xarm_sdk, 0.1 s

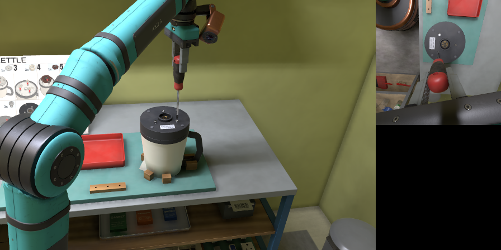R 352 -533 402, 0 0 -100, 99 -12 0, 31. Base. Camera -412 10 811, 67 -51 -54, -57 -82 7
arm.set_servo_cartesian([352.3, -532.6, 402.1, -180.0, 0.3, 83.4])
arm.set_gripper_position(239)
base.move(0.0, 0.0, 0.0)

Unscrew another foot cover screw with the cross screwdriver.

arm.set_servo_cartesian([353.0, -532.4, 401.7, -179.9, 0.3, 49.4])
arm.set_gripper_position(168)
base.move(0.0, -0.1, 0.0)
